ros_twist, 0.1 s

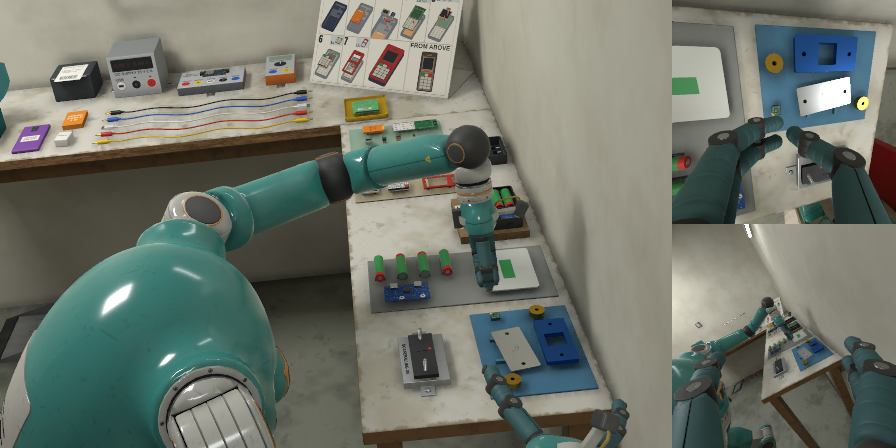R 442 -342 282, 31 95 -7, 85 -31 -42, 126, tips 0 -75 146, 12 74 147, -12 74 147. L 557 150 86, 3 -25 -97, -30 -93 23, 3, tips 0 11 143, 12 -9 145, -12 -9 145. Base. Camera 100 -1040 995, 15 84 -52, 97 -24 -11

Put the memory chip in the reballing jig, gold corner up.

right_twist: {linear: {x: 0.000, y: 0.000, z: 0.000}, angular: {x: 0.00, y: 0.00, z: 0.00}}
right_gripper: {position: 0.126}
right_thumb: {thumb_x: 0.000, thumb_y: 0.000, thumb_z: 0.000}
right_index: {index_x: 0.000, index_y: 0.000, index_z: 0.000}
right_middle: {middle_x: 0.000, middle_y: 0.000, middle_z: 0.000}
left_twist: {linear: {x: 0.008, y: -0.004, z: -0.064}, angular: {x: 0.43, y: 0.07, z: 0.23}}
left_gripper: {position: 0.010}
left_thumb: {thumb_x: 0.000, thumb_y: 0.000, thumb_z: 0.000}
left_index: {index_x: 0.000, index_y: 0.000, index_z: 0.000}
left_middle: {middle_x: 0.000, middle_y: 0.000, middle_z: 0.000}
cmd_vel: {linear: {x: 0.000, y: 0.000}, angular: {z: 0.00}}
